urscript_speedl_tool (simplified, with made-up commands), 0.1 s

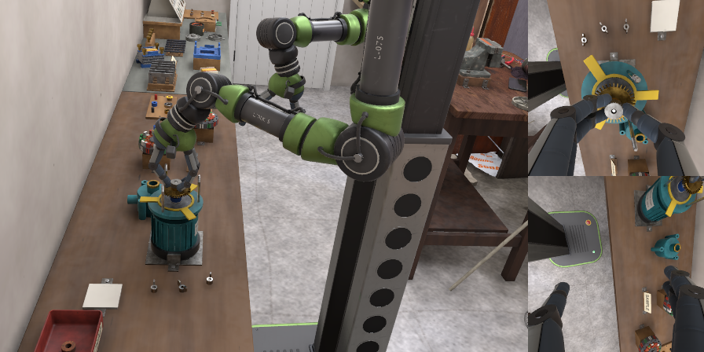R 68 566 1209, -27 95 -15, -96 -28 -9, 126, tips 0 -75 146, 12 74 147, -12 74 147. L -143 620 997, 0 100 -1, -100 0 5, 13, tips 0 15 144, 12 -14 146, -12 -16 146. Base. Camera 1607, 5 51 86, 100 -9 0

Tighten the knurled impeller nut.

right: speedl(in_tool([0.000, 0.000, 0.000, 0.00, 0.00, 0.00]), a=5)
right: rq_move(0)
right: set_thumb([0.000, 0.000, 0.000])
right: set_index([0.000, 0.000, 0.000])
right: set_middle([0.000, 0.000, 0.000])
left: speedl(in_tool([0.000, 0.000, 0.000, 0.00, 0.00, 0.00]), a=5)
left: rq_move(254)
left: set_thumb([0.000, 0.069, 0.053])
left: set_index([0.000, -0.051, 0.032])
left: set_middle([0.000, -0.059, 0.035])
set_base([0.000, 0.000, 0.00])
